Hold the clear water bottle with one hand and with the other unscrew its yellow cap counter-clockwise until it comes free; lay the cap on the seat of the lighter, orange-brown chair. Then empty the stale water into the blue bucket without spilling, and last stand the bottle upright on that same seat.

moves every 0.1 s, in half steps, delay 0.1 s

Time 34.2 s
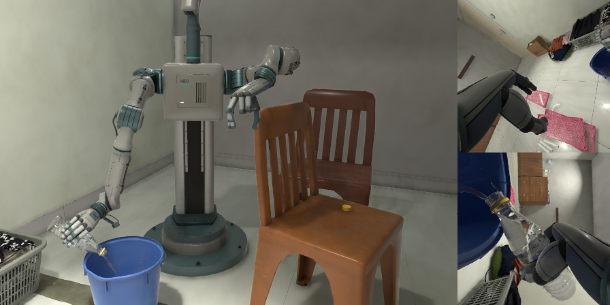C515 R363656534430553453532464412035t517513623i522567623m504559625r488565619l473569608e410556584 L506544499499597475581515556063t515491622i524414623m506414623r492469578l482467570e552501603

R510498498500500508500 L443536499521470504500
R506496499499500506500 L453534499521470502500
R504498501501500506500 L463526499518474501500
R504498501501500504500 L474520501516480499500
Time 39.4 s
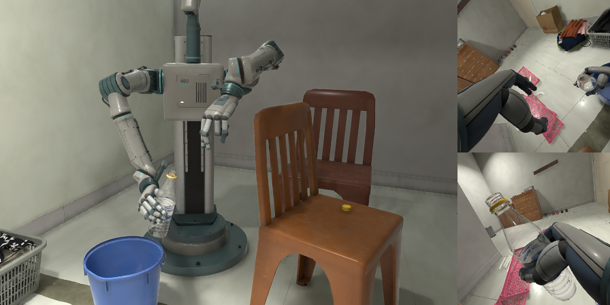C515 R459613505577540450453482413038t517512623i521571624m503559625r487565619l472568608e401531579 L490555499500600500557500582063t515491622i524414623m506414623r492469578l482467570e537498597

R596470469499498472500
R596464469499498484500
R592458470499500494500
R581456474
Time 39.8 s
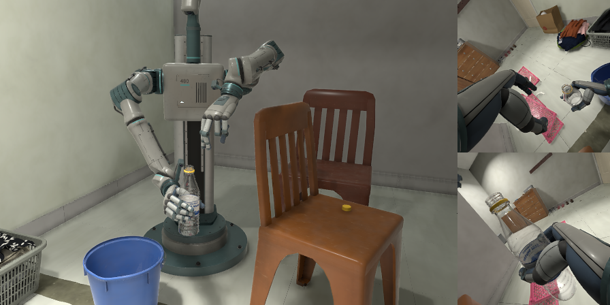C515 R480606498583525451452490413038t517512623i521571624m503559625r487565619l472568608e412535578 L490555499500600500557500582063t515491622i524414623m506414623r492469578l482467570e537498597

R567456479
R544466487
R525476493
R511488496
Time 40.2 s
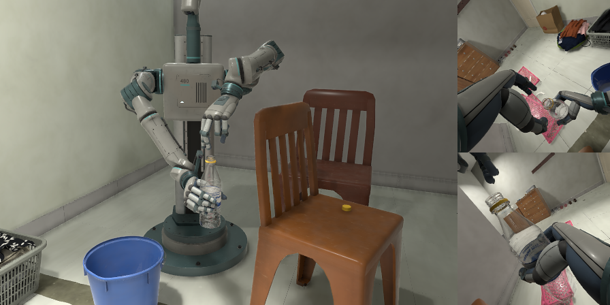C515 R493598495583525451452490413038t517512623i521571624m503559625r487565619l472568608e418533579 L490555499500600500557500582063t515491622i524414623m506414623r492469578l482467570e537498597

hold
R500500500t499508498r501499500l499499500
hold
L500502500t500496500i500506500m500505500
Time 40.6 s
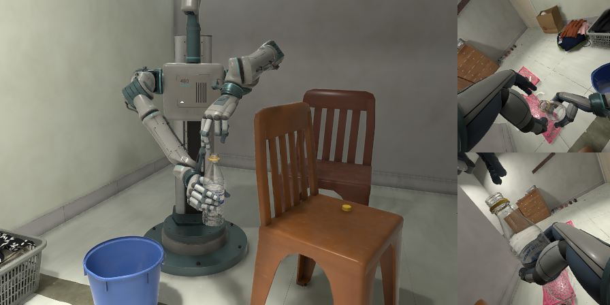C515 R494597494583525451452490413038t517512623i521571624m503559625r487565620l472568608e418533579 L490555499500600500557500582063t515491622i524414623m506414623r492469578l482467570e537498597

L497512496
L495524493t500496500i500505500m500505500
L492532491t500497500i500505500m500505500
L495534493i500505500m500506500
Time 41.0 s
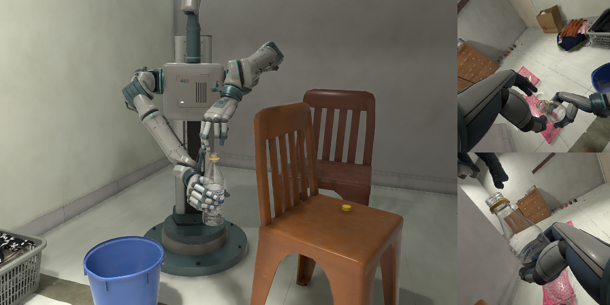C515 R494597494583525451452490413038t517512623i521571624m503559625r488564620l471568608e418533579 L490558499500600500557500582053t515487622i524420623m506419623r492469578l482467570e536500596

L497530496t500498500i500505500m500506500
L500524500t500497500i500505500m500506500
L500514500t499496500i500505500m500506500
L500508500i500505500m500506500
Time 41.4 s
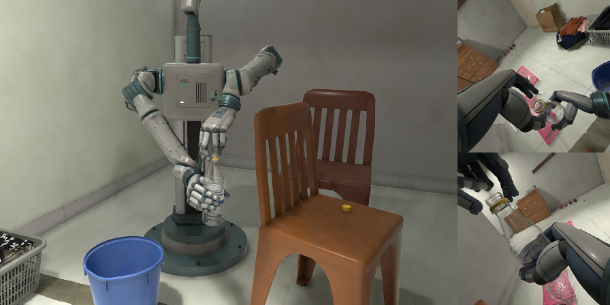C515 R494597494583525451452490413038t517512623i521571624m503559625r488564620l471568608e418533579 L489564498500600500557500582042t516484622i524427623m506427623r492469578l482467570e536502595

Lt500496500i500505500m500506500
Lt500496500i500505500m500506500
Lt500495500i500505500m500506500
Lt500495500i500505500m500506500
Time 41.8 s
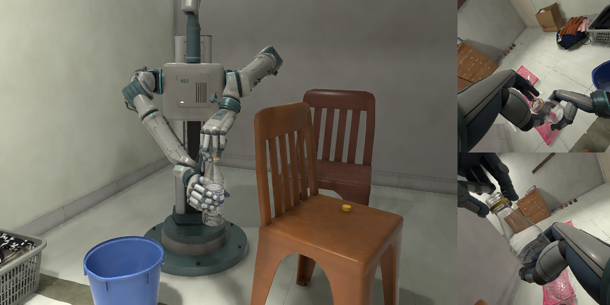C515 R494597494583525451452490413038t517512623i521571624m503559625r488564620l471568608e418533579 L489565498500600500557500582031t515479622i524433623m506435623r492469578l482467570e536503595

Lt500495500i500505500m500506500
Lt500495500i500505499m500506500
Lt500495500i500505499m500502499
Lt500499500m500500499
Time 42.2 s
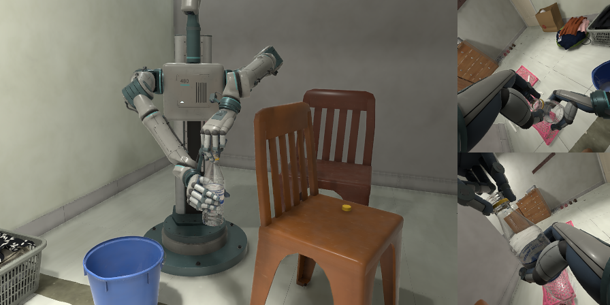C515 R494597494583525451452490413038t517512623i521571624m503559626r488565620l471568608e418533579 L489565498500600500557500582020t515475622i524440622m506440624r492469578l482467570e536503595

Rt498508499m501490496l501499500 Li500501500
Lt500494499i499497501m500504499
Lt501489497i499499500m500507498r500501497l501501498
Lt501485496i499503499m500508497r500501496l501501496
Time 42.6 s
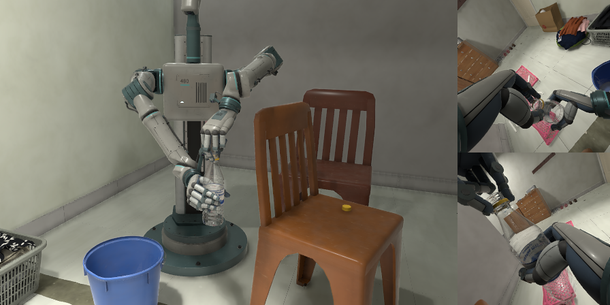C515 R494597494583525451452490413039t517511623i521571624m503559625r488565620l472568608e418533579 L489565498500600500557500582019t515474622i524439623m506440623r492469578l482468570e536503595

Rt498507499i500487498m501493497 Lt500490498i500502500m500506498r500501496l502501496
Rt499502500i500496500m500498500l500499500 Lt500492498i500501500r500501496l502501496
Rt500499500i500501500m500501500r500501500l500501500 Lt500493498m500505498r500501496l501501496
Rt500497500i500502500m500503500r500503500l500503500 Lt500494498i499500500r500501496
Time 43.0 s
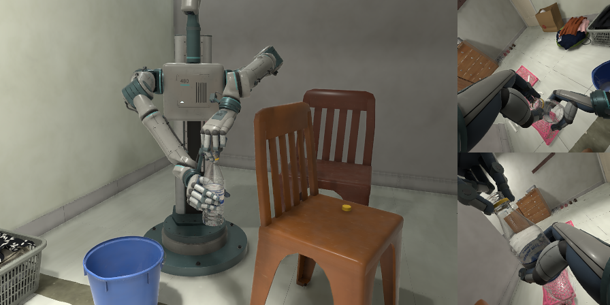C515 R494597494583525451452490413042t517510623i522574624m504561626r488565620l472569608e418533579 L489565498500600500557500582018t515473622i524439623m507440624r492470573l483469565e536503595

Rt500496499i500503500m500504499r500505500l500503500 Lr500501496
Rt498487498i499516498m500525496r500517500l500513498 Lm499505498l501499499
Rt498478497i499527495m501540495r500528500l500525494 Lr500500498l501499500
Rt497482498i500529492m501535497r500530500l499525492 Li501500500
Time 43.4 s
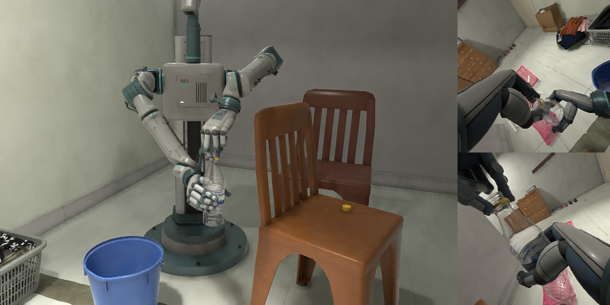C515 R494597494583525451452490413068t517499622i521586623m503578625r488578620l472579607e418533579 L489565498500600500557500582020t515474622i523439623m506440624r492471570l483469562e536503595

Rt499494500i500514496m500520499r500519500l500516493 Lt500494499l500500502
Rt499502501i500502499m500506500l500508496
Ri500497501r500505499
hold
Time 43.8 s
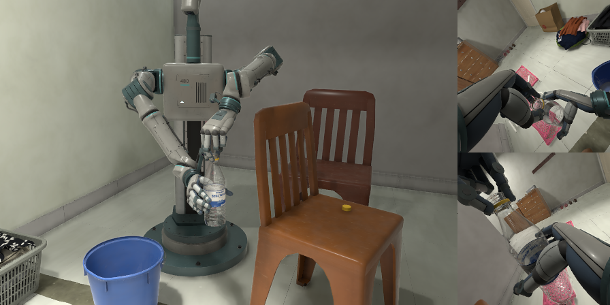C515 R494597494583525451452490413093t515488622i521605618m504605623r488602620l472601599e418533579 L489565498500600500557500582020t515474622i524438623m506440624r492471570l483469563e536503595

Rt500501500
hold
R498500500
hold
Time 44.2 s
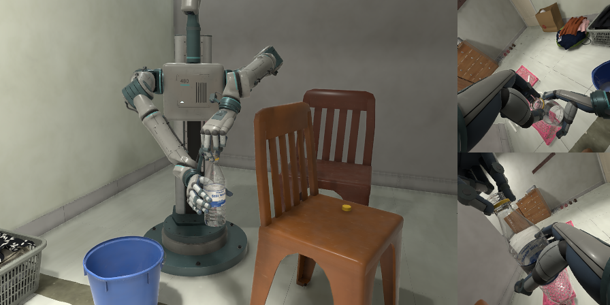C515 R494597494583525451452490413093t515490622i521604619m504605623r488605619l472601598e418533579 L489565498500600500557500582020t515474622i524438623m506440624r492471570l483469563e536503595

R498500502
R498500502e494502499
R496500503e494500499
R497502505e492502500
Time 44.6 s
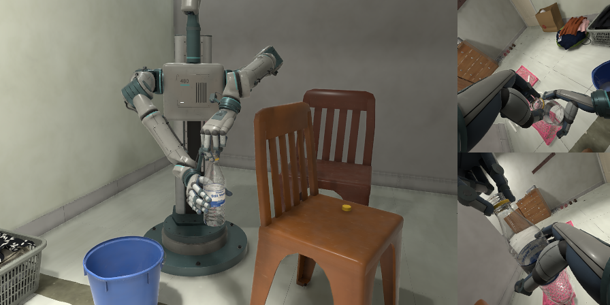C515 R494597494583525451452489413093t515490622i521604619m504605623r488605619l472601598e417533579 L489565498500600500557500582020t516474622i524439623m506440624r492471570l483469563e536503595

R497500505e494500499
R493500505
R487498509
R477500519
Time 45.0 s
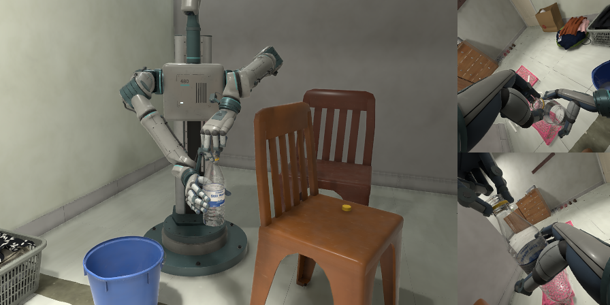C515 R492597496583525451452490413093t515490622i521604619m504605623r488605619l472601598e415532578 L489565498500600500557500582020t516474622i524439623m506440624r492471570l483469563e536503595

R464500525
R447500532
R436500541 L502500500
R431500544 L506498497500498500500
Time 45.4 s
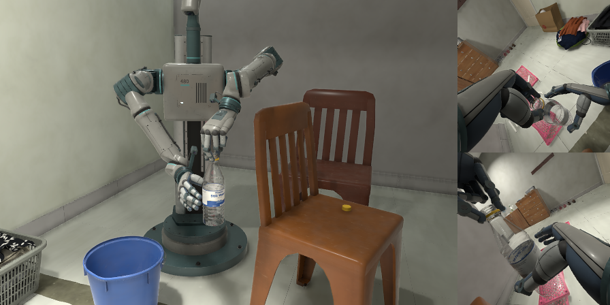C515 R483597502583526450451490413093t515490622i521604619m504605623r488605619l472601598e407526578 L489565498500600500557500582020t516474622i524439623m506440624r492471570l483469563e536503595

R433500541 L515494491500496500500
R440500536 L530488484500490500500
R454500527 L545484479500486500500
R471500518 L565480475500482500500
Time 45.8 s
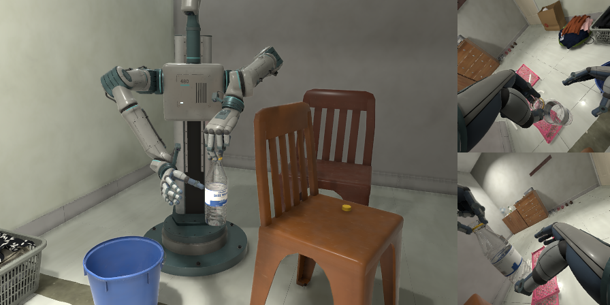C515 R469597510583526450451490413093t515490622i521604619m504605623r488606619l472601598e398521579 L494563495500600500553500585020t516474622i524439623m506440624r492471570l483469563e536503595

R482502512 L583478476500478500500
R493500505 L594478480500476498500
L601478487500476498500
L600480493500478500500
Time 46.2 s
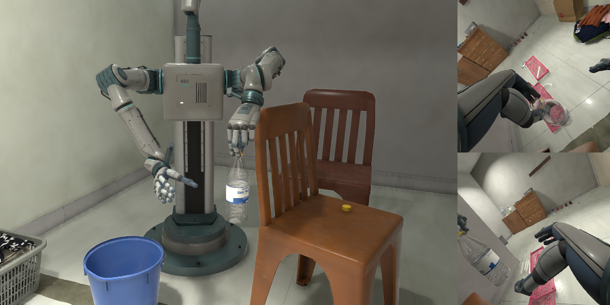C515 R466597512583526450451490413093t515490622i521604619m504605623r488605619l472601598e396521580 L512559491500600500538500592020t516474622i524438623m506440624r492471570l483469563e540503596

L606484498500480500500
L603490507500482498500e532492518
L604492513500482498500e535490522
R500500500 L604498521500484500500e540494527
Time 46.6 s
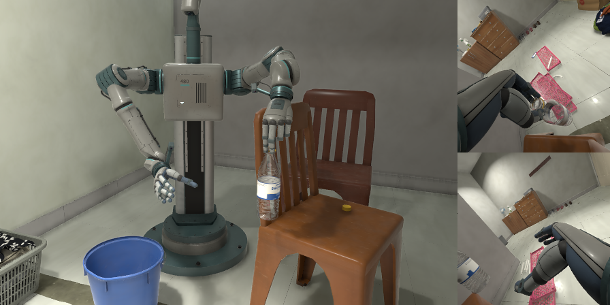C515 R466597512583526450451490413093t515490622i521604619m504605623r488606619l472601598e396521580 L535556491500600500524500597020t516474622i524439623m506440624r492471570l483469563e548502600

L603504525500484500500
L598512534500486498500
L593516541500488498500
L589524548500490500500
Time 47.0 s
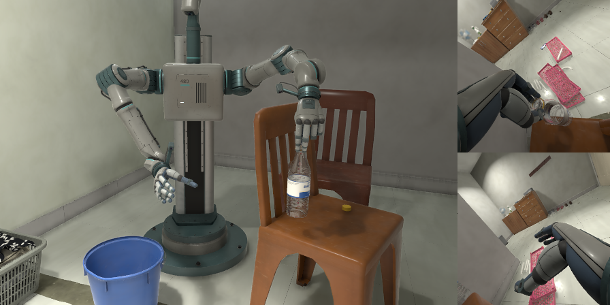C515 R466597512583525450451490413093t515490622i521604619m504605623r488605619l472601598e396521580 L557557498501600500513500599020t516474622i524438623m506440624r492471570l483469563e558501608

L583532551500492500500
L573542553502494500500
L561546552502496500500
L543548543
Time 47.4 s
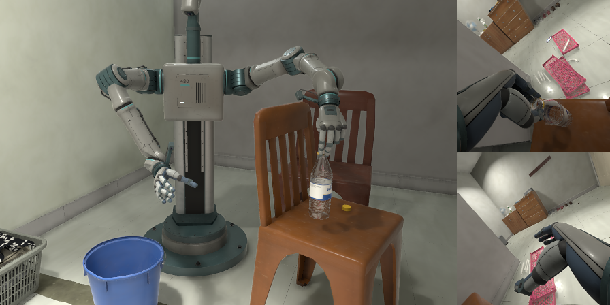C515 R466597512583525450451490413093t515490622i521604619m504605623r488606619l472601598e396521580 L574565509501600500507500600020t516474622i524438623m506440624r492471570l483469563e568503618

L528544529500498500500
L516534517
L505522507
L500510502
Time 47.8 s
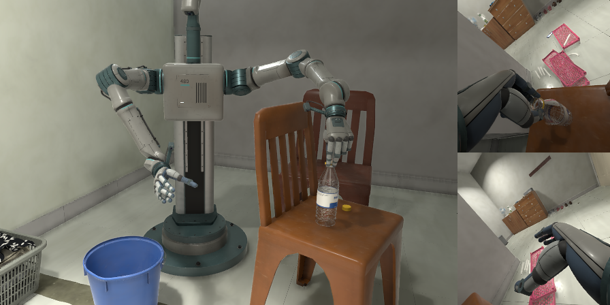C515 R466597512583526450451490413093t515490622i521604619m504605623r488606619l472601598e396521580 L580573515500600500506500600020t516474622i524438623m506440624r492471570l483469563e572506621

hold
hold
L500502500500500502500
L500506500
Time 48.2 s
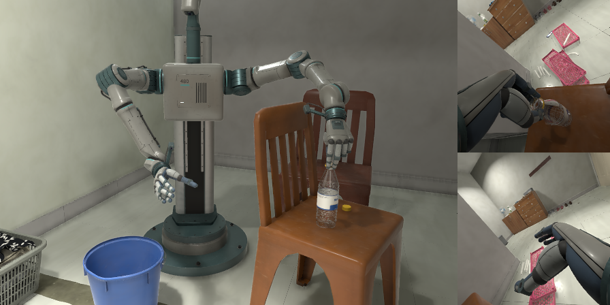C515 R466597512583525450451490413093t515490622i521604619m504605623r488605619l472601598e396521580 L579574515500600500506500600020t516474622i524438623m506440624r492471570l483469563e572506621

L500510500503500504500
L500512498503500506500
L500510498
L500510500
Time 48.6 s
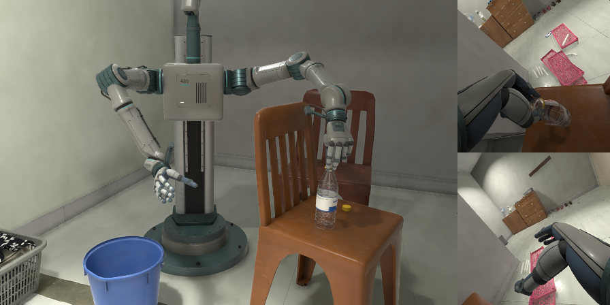C515 R466597512583525450451490413093t515490622i521604619m504605623r488605619l472601598e396521580 L579576514497600502506499600020t516474622i524439623m506440624r492471570l483469563e571508620

L500500500t499493498i499502499
hold
L502500500
hold
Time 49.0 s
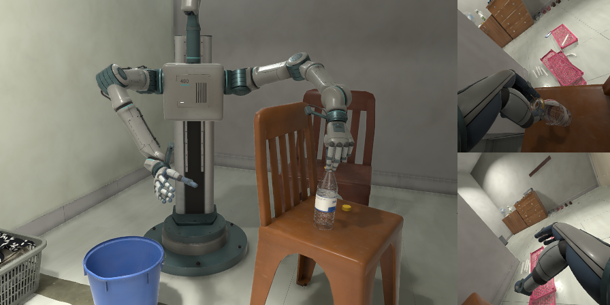C515 R466597512583526450451490413093t515490622i521604619m504605623r488605619l472601598e396521580 L579576514497600502506498600020t515474622i523439622m506440624r492471570l483469563e571508620

hold
L500500500
Lt499496499i500501500m500502499r500500499l501500500
Lt500499500i500501500m500501500r500500499l501500500
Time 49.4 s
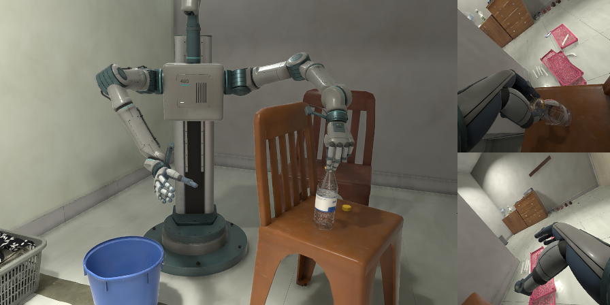C515 R466597512583525450451490413093t515490622i521604619m504605623r488605619l472601598e396521580 L580576514497600502506498600020t515474622i523439622m506440624r492471570l483469563e571508620

Lt500502500i500498500m500498500r499500500l500500501
Lt500504500i500496500m500496500r499500500l500500501
Lt500509499i500489500m500486499r500500502l500500502
Lt500519499i500478501m500477499r500499503l500499502
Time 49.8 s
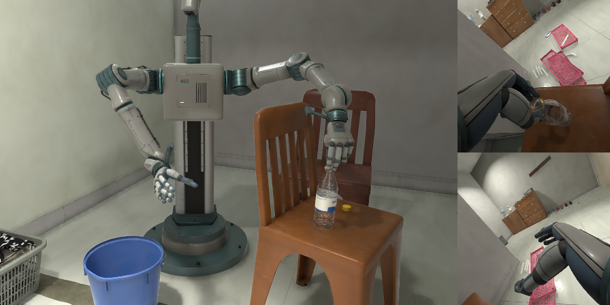C515 R466597512583525450451490413093t515490622i521604619m504605623r488606619l472601598e396521580 L580576514497600502506499600027t515477622i523436622m506436624r492471570l482470563e571508620

Lt500515500i500479501m500478499r500499503l500499502
Lr500499503l500499502
Lt500502500m500495500r500499503l500499502
Lm500499500r499499504l500499505
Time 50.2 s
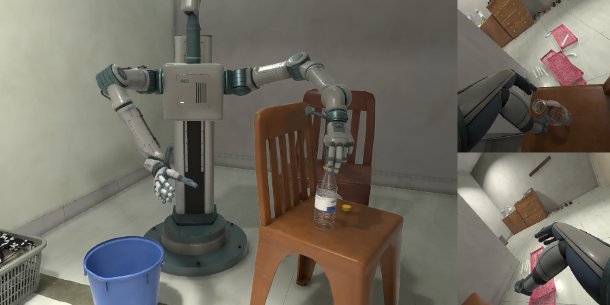C515 R466597512583525450451490413093t515490622i521604619m504605623r488605619l472601598e396521580 L580576514497600502506498600066t515493622i523413623m506412623r492470574l482469565e571508620

Li500499500l500499505
hold
hold
hold
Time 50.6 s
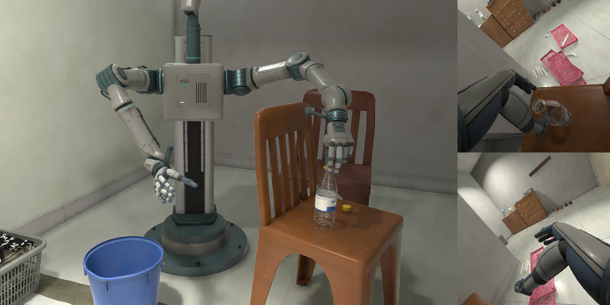C515 R466597512583525450451490413093t515490622i521604619m504605623r488606619l472601598e396521580 L580576514497600502506498600066t515493622i523412623m506412623r491469578l482468570e571508620

hold
hold
L500496500
L500486500
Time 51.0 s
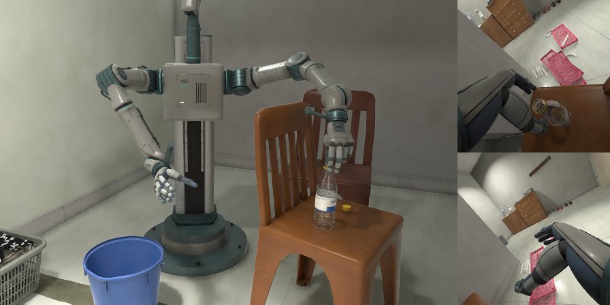C515 R466597512583525450451490413093t515490622i521604619m504605623r488606619l472601598e396521580 L580576514497600502506498600066t515493622i523412623m506412623r491469579l482468570e571508620

L500470500
L500450498
L501432496493500497500
L503422495482500491500
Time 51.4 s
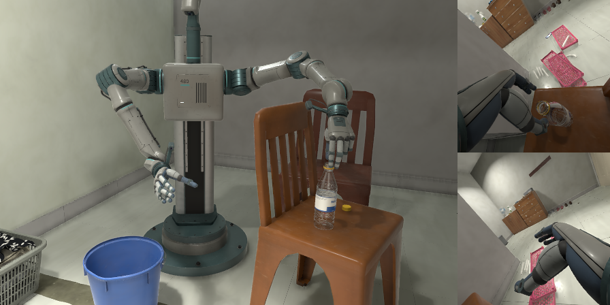C515 R466597512583525450451490413093t515490622i521604619m504605623r488606619l472601598e396521580 L580568514497600501506499600067t515493622i523412623m506412623r491469579l482468570e571504622

L505418493473500485500
L504424491470500483500
L506434489473500485500
L506444487475500488500
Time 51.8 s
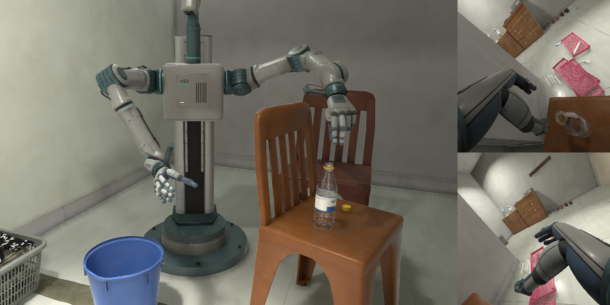C515 R466597512583525450451490413093t515490622i521604619m504605623r488606619l472601598e396521580 L581551512508598481507518598067t515493622i523412623m506412623r491469579l482468570e574498630

L506454487480500492500
L504468489489500494500
L505482493495500495500
L501492496498500498500
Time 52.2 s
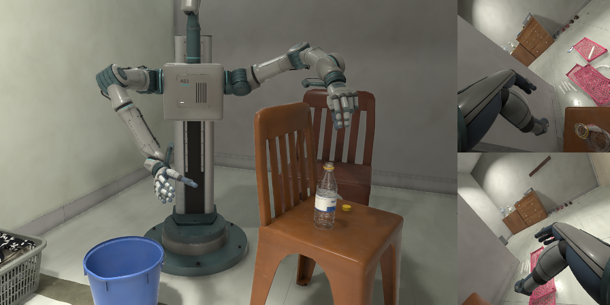C515 R466597512583525450451490413093t515490622i521604619m504605623r488605619l472601598e396521580 L582542509513594470509529595067t515493622i523412623m506412623r491469579l482468570e574497632

hold
hold
hold
hold
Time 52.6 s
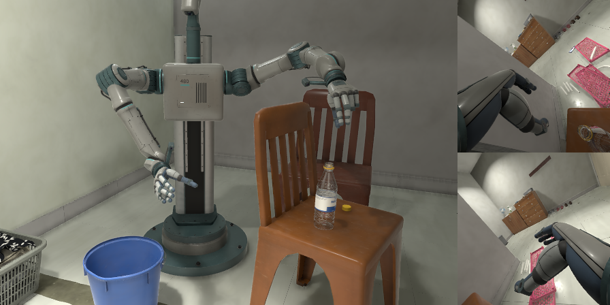C515 R466597512583525450451490413093t515490622i521604619m504605623r488605619l472601598e396521580 L582541509514594469509530595067t515493622i523412623m506412623r491469579l482468570e574497632

hold
hold
hold
hold
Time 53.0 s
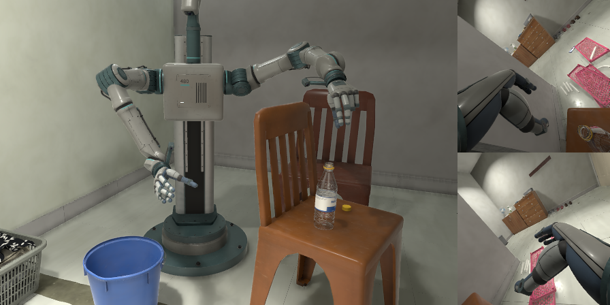C515 R466597512583525450451490413093t515490622i521604619m504605623r488606619l472601598e396521580 L582541509514594469509530595067t515493622i523412623m506412623r491469579l482468570e574497632

hold
hold
hold
hold
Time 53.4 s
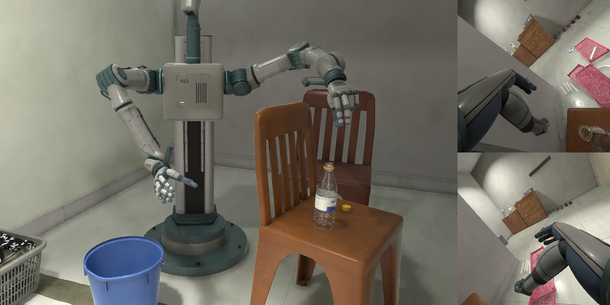C515 R466597512583525450451490413093t515490622i521604619m504605623r488606619l472601598e396521580 L582541509514594469509530595067t515493622i523412623m506412623r491469579l482468570e574497632

hold
hold
hold
hold
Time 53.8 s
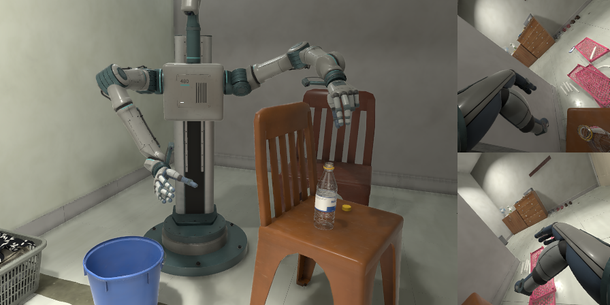C515 R466597512583525450451490413093t515490622i521604619m504605623r488605619l472601598e396521580 L582541509514594469509530595067t515493622i523412623m506412623r491469579l482468570e574497632

done
